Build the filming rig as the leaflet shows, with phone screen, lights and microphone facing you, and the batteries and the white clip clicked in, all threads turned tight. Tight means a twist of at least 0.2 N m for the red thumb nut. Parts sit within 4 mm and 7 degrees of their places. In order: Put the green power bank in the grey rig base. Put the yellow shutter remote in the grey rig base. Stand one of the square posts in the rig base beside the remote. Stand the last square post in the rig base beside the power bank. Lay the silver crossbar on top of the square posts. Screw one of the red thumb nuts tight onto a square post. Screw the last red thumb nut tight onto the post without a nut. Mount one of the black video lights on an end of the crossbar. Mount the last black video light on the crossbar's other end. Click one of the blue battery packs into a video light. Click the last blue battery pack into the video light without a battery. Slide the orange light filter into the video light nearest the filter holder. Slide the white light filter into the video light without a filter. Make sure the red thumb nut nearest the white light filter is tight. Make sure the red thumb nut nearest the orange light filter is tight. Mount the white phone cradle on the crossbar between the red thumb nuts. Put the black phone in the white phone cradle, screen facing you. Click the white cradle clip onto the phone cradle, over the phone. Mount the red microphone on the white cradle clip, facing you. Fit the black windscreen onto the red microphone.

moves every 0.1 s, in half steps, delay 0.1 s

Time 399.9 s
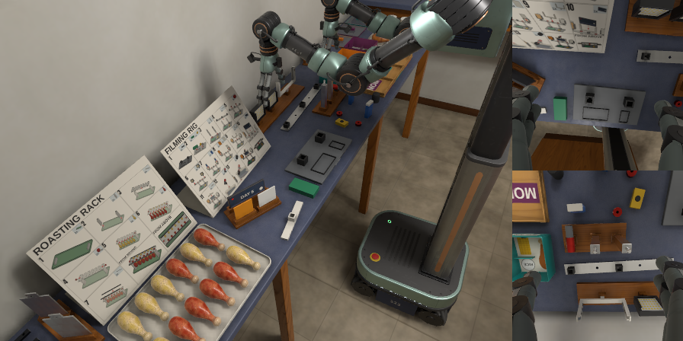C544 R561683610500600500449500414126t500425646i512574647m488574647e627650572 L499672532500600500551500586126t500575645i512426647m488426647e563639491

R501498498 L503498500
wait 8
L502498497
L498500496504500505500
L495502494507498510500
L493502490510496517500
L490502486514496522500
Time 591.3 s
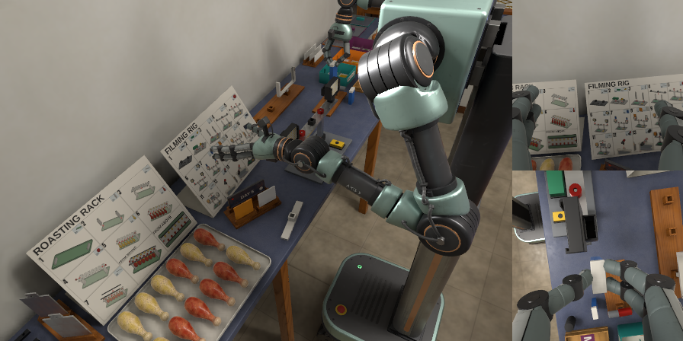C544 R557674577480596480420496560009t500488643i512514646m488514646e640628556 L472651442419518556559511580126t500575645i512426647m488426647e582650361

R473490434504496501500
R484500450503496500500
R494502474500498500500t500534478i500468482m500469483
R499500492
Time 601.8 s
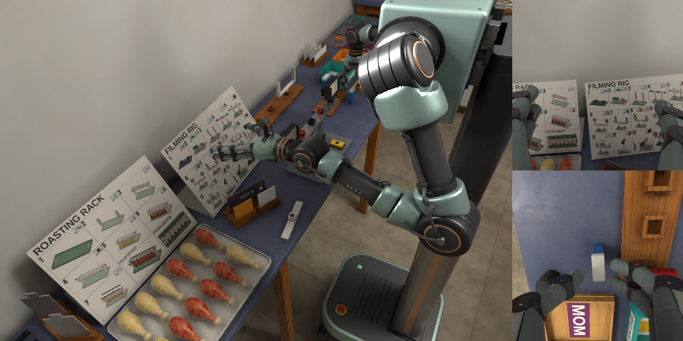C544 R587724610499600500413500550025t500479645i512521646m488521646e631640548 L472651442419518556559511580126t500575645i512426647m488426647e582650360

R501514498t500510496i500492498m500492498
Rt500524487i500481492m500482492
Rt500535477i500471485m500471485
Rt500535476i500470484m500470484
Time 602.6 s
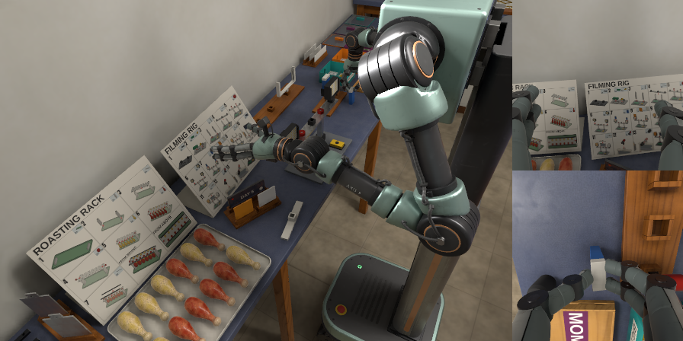C544 R587727610500600500413500550009t500488643i512514646m488514645e629640548 L472651442419518556559511580126t500575645i512426647m488426647e582650360

hold
R500480497
R498462499
R492442501502500501500
R485428504503500502500
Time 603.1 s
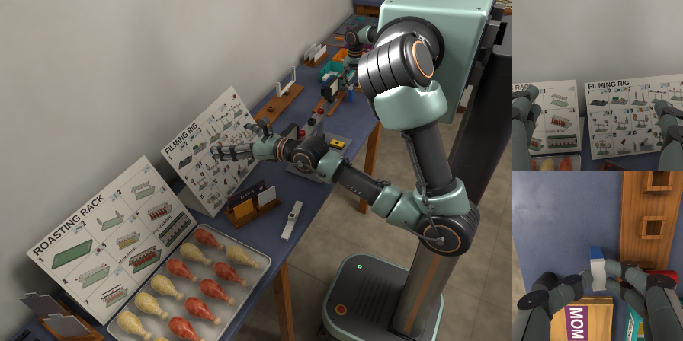C544 R586720610499600500413499550009t500488643i512514646m488514645e633638549 L472651442419518556559511580126t500575645i512426647m488426647e582650360

R475414507505500503500
R470408508505502503500
R467406509505502503500
R463404508505502503500t500533478i500469483
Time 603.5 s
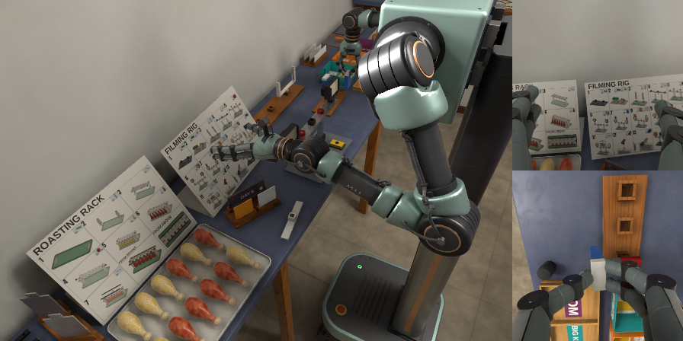C544 R580702612497600504414495550009t500488643i512514646m488514645e637632554 L472651442419518556559511580126t500575645i512426647m488426647e582650360

R460402508507502505500
R459404506507502505500
R460408501505502503500
R461414497502502504500
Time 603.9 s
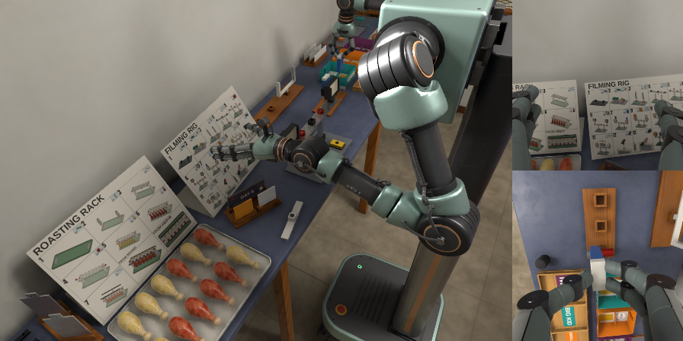C544 R571682614494599509415490551009t500488643i512514646m488514645e636627558 L472651442419518556559511580126t500575645i512426647m488426647e582650360

R465426487
R472444480497502500500
R484470484497502500500
hold
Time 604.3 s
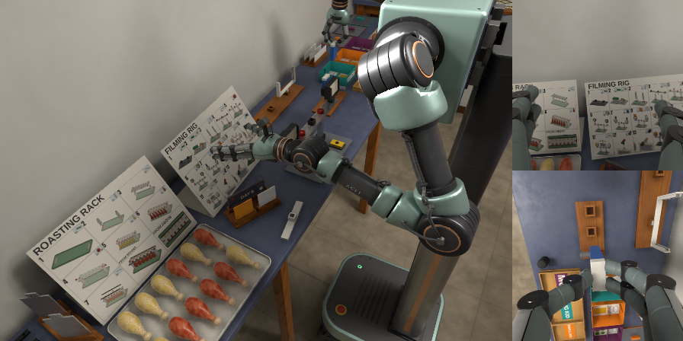C544 R565670612493599508416490553009t500488643i512514646m488514645e632625560 L472651442419518556559511580126t500575645i512426647m488426647e582650360

hold
hold
hold
Rt500533479m500469483
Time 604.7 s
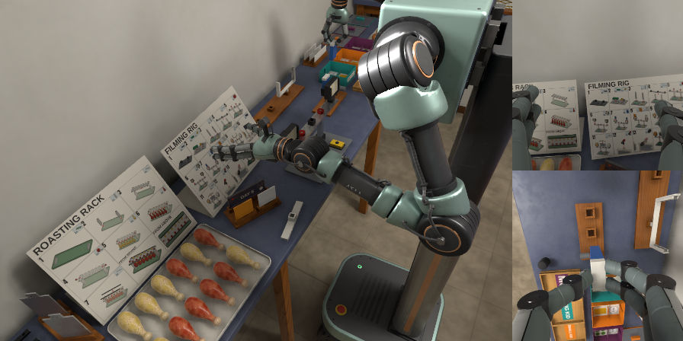C544 R565670611493599508416490553009t500488643i512514646m488514645e632625560 L472650442419518556559511580126t500575645i512426647m488426647e582650360

B500504500
B499512500
R499494494 B499521500
B499529500
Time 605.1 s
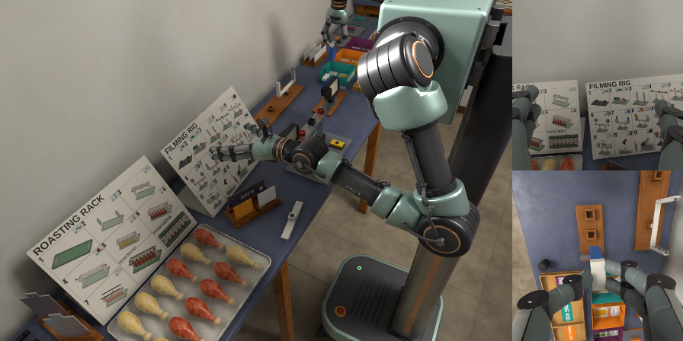C544 R563671609493599507416490553009t500488643i512514646m488514645e630625556 L471650439419518556559512580126t500575645i512426647m488426647e580650356

B499538500
B498545500
B497552500
B497556500
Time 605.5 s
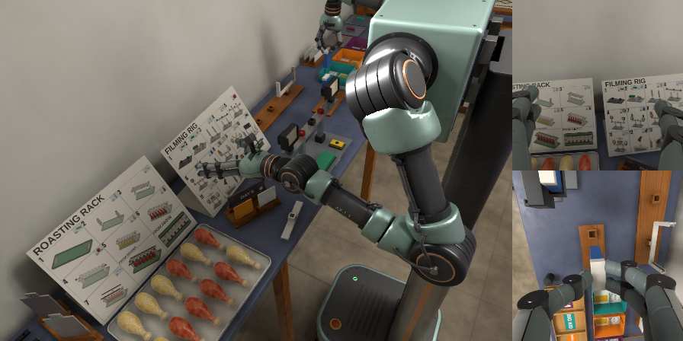C544 R554670591493599508416490553009t500488643i512514646m488514645e621625540 L461651422419518556559511580126t500575645i512426647m488426647e571650339

B498560500
B498565500
B497569499
B497570499
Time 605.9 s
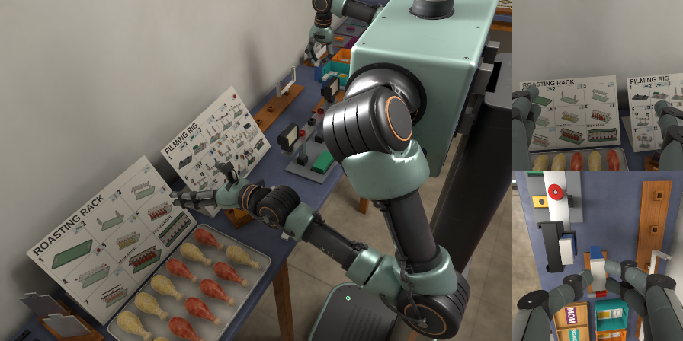C544 R541671567493599508416490553009t500488643i512514646m488514645e608625515 L448650398419518556559511580126t500575645i512426647m488426647e558650315

B497570500
B497573500
B496570500
B497567500
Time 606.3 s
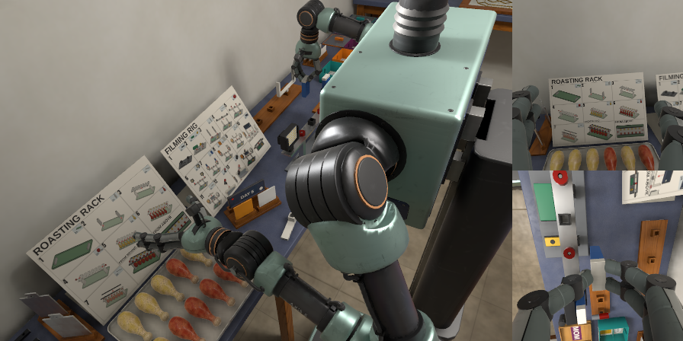C544 R526670540493599508416490553009t500488643i512514646m488514645e594625489 L434651370420518557559511580126t500575645i512426647m488426647e543650289

B497564500
B497561500
Ri500469482 B497555500
B498549500
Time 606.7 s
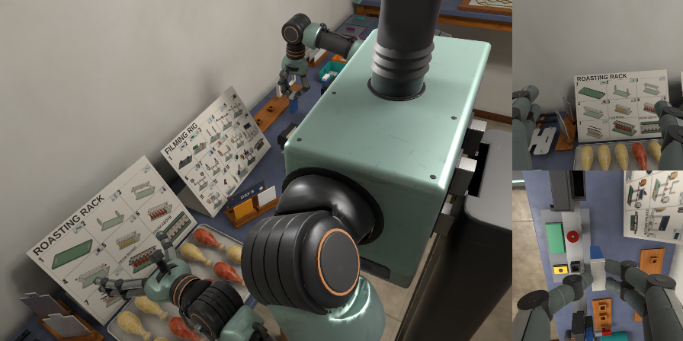C544 R514670516493599508416490553009t500488643i512514645m488514645e582625466 L421651347420518557559511580126t500575645i512426647m488426647e531650266

B499543500
B499535500
B499526500
B499518500
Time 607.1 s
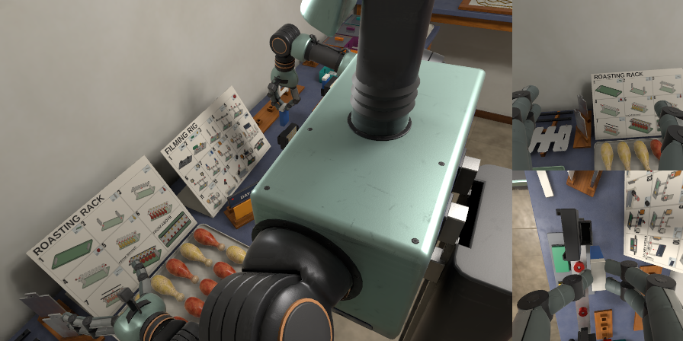C544 R506670502493599508416490553009t500488643i512514645m488514645e574625452 L413651333420518557559511580126t500575645i512426647m488426647e523650252

B499509500
Rt500532480m500469482
hold
hold
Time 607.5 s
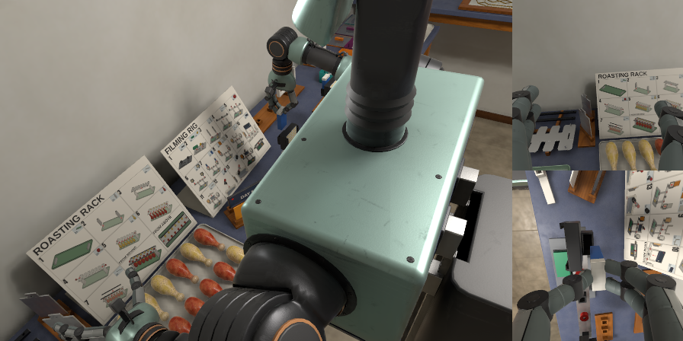C544 R506670501493599508416490553009t500488643i512514645m488514645e573625450 L413650331420518557559511580126t500575645i512426647m488426647e523650250

hold
hold
hold
hold
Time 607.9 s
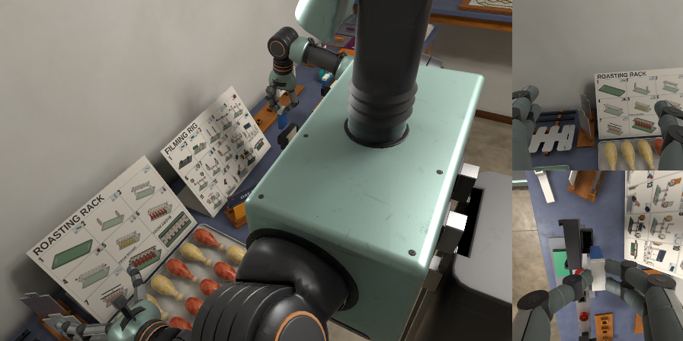C544 R506670501493599508416490553009t500488643i512514645m488514645e573625450 L413651331420518556559511580126t500575645i512426647m488426647e523650250

hold
hold
hold
R500498483498502499500
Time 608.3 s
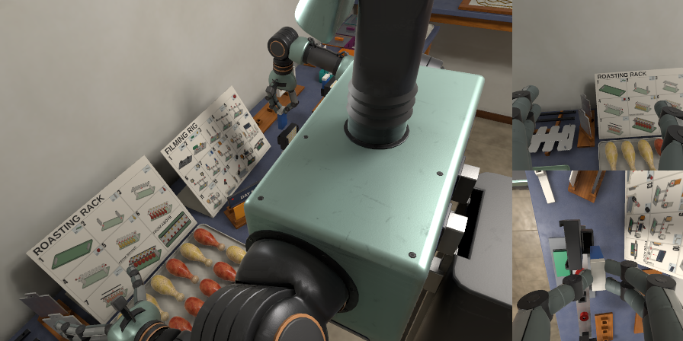C544 R506670501493599508416490553009t500488643i512514645m488514645e573625450 L413650332420518556559511580126t500575645i512426647m488426647e523650250

R498498469496502499500
R499504470494502501500
R502508480
R503506490
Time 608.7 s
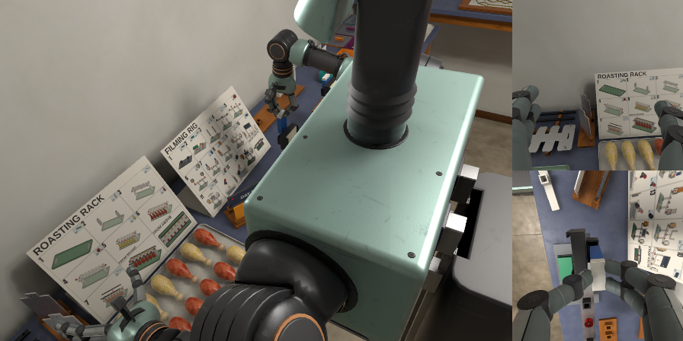C544 R506672496493600505416492554009t500488643i512514645m488514645e575626449 L413651331420518556559511580126t500575645i512426647m488426647e523650250

hold
hold
hold
R501498496
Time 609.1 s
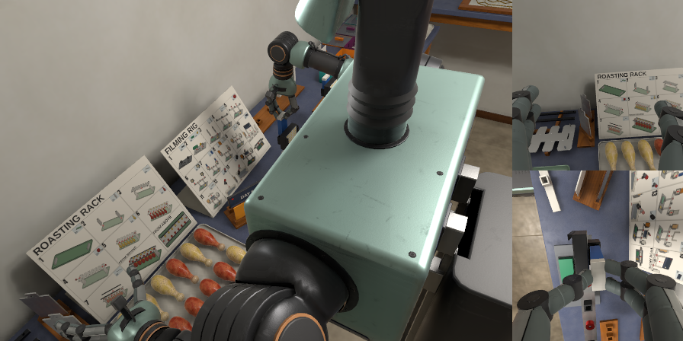C544 R506672496493600505416492554009t500488643i512514645m488514645e575626449 L413651332420518556559511580126t500575645i512426647m488426647e523650250

R500502497498502499500t500532481i500468481
R501506498
R501506498
R501508498
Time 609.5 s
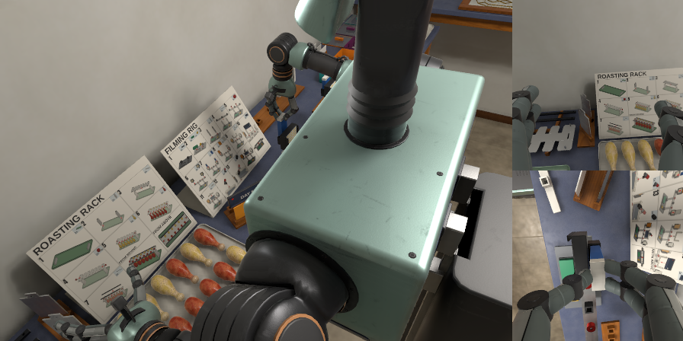C544 R506674496494600504417493555009t500487644i512513645m488513645e573627448 L413651331420518556559511580126t500575645i512426647m488426647e523650250

R500508497
R500506497498500499500
R497506498500502497500
R495506497501500496500
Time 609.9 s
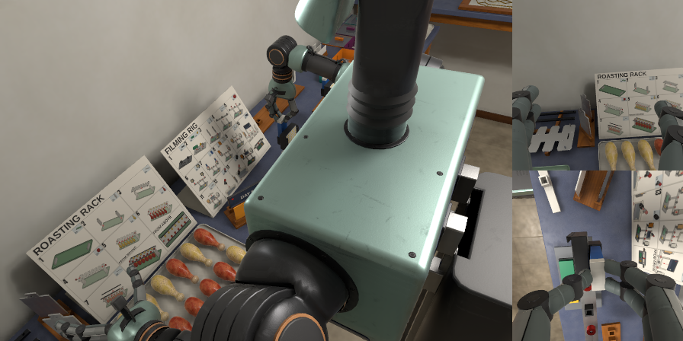C544 R505676496495600503417494556009t500487644i512513645m488513645e572629447 L413650331420518556559511580126t500575645i512426647m488426647e523650250

R495506497499500494500
R495506497
R498508496500500497500
R500510497
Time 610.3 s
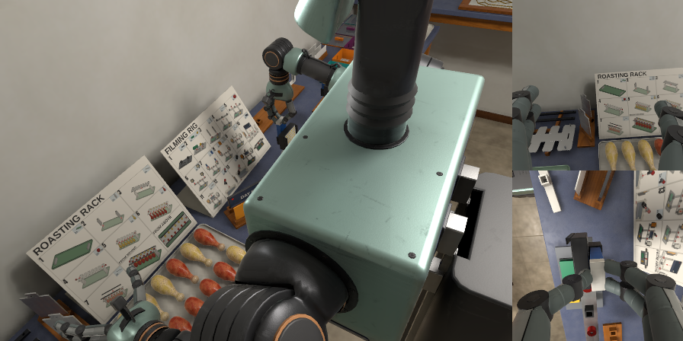C544 R504677496498600503417496556009t500487644i512513645m488513645e568631446 L413651331420518557559511580126t500575645i512426647m488426647e523650250

R501496498
hold
hold
hold
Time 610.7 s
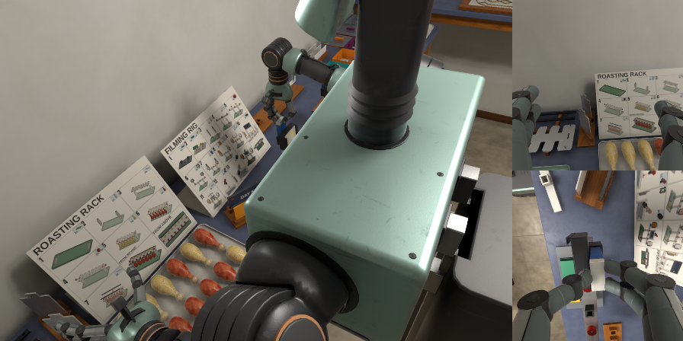C544 R504677496498600503417497555009t500487644i512513645m488513645e567631447 L413651331420518556559511580126t500575645i512426647m488426647e523650250

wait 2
R500502497
R500506497
R501512496501500498500
R499516494
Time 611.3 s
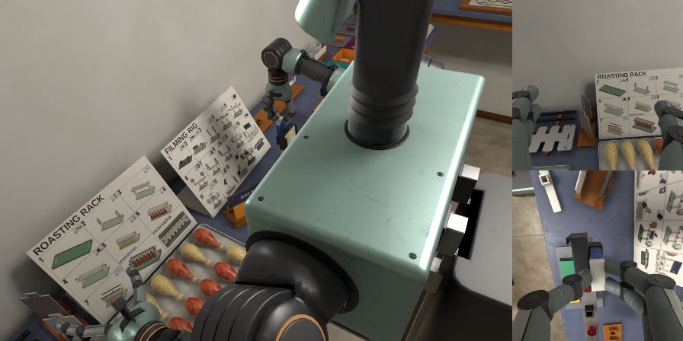C544 R504677496498600503417497555009t500487644i512513645m488513645e567632446 L413650331420518557559511580126t500575645i512426647m488426647e523650250

R499520494501500498500
R499518494
R501518496501500498500
R502522497
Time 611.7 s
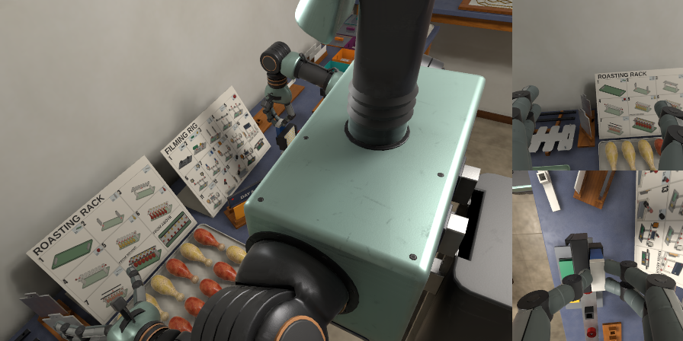C544 R503679495499600505417497555009t500487644i512513645m488513645e566633445 L413651331420518557559511580126t500575645i512426647m488426647e523650250

R502524497
R503526500500500497500
R503526500t500535476i500471485m500471485
R503528500
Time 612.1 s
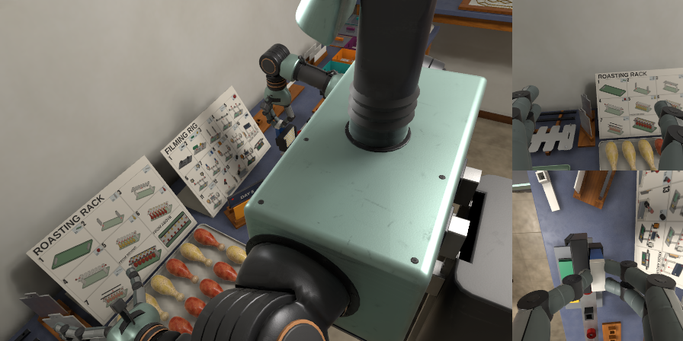C544 R503680495500600506416497555009t500487644i512513645m488513645e565634444 L413651330420518557559511580126t500575645i512426647m488426647e523650250

R504528501
R507528500
R507528500
hold
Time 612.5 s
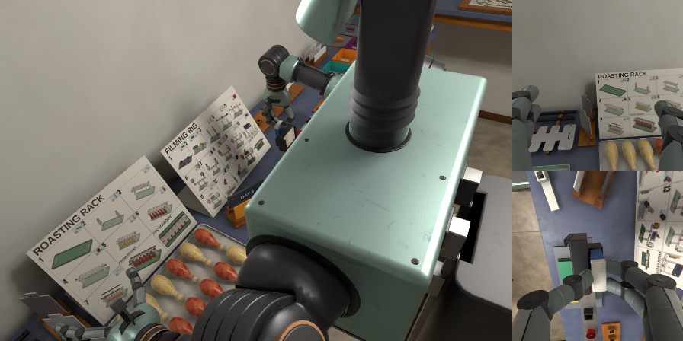C544 R503681495500600506416496555009t500488643i512514645m488514645e565635444 L413651330420518557559511580126t500575645i512426647m488426647e523650250

hold
hold
hold
R504502501497500500500
